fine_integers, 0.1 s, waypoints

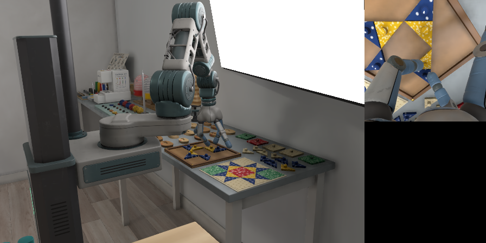R 486 130 47, 7 0 -100, 100 0 7, 17, tips 0 -18 158, 124 0 138, 0 18 158, -124 0 139. Base. Camera -245 -963 465, 46 85 -24, 87 -48 -3
48615,13035,4701,21825,21917,766,1695,0,-1785,15803,12373,0,13842,0,1809,15795,-12361,0,13853,0,0,0

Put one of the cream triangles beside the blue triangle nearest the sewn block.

49260,12483,5764,21806,21932,792,1744,0,-1720,15813,12286,0,13929,0,1797,15797,-12380,0,13830,17,0,-4
